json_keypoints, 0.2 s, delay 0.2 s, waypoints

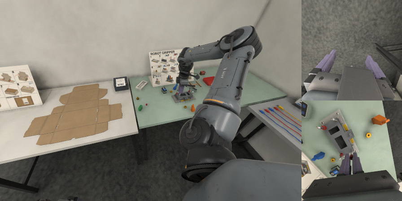R 16 -771 904, 0 0 -100, -9 100 0, 11. L 488 -49 775, 0 0 -100, 0 -100 0, 94. Base. Head -84 44. Camera 169 -82 1447, 8 -72 -69, -99 -10 0
{"right": {"points": [16.0, -770.4, 1023.6, 17.0, -786.0, 903.6, 14.4, -755.0, 903.6]}, "left": {"points": [487.5, -49.0, 894.6, 487.5, -106.0, 774.6, 487.5, 8.0, 774.6]}, "base": [0.0, 0.0, 0.000], "head": [-1.466, 0.766]}

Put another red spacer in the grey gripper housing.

{"right": {"points": [15.9, -770.1, 1017.9, 16.6, -780.5, 898.0, 14.7, -760.5, 897.9]}, "left": {"points": [487.5, -49.1, 895.1, 487.6, -106.1, 775.1, 487.5, 7.9, 775.1]}, "base": [0.2, 0.1, 0.000], "head": [-1.459, 0.768]}
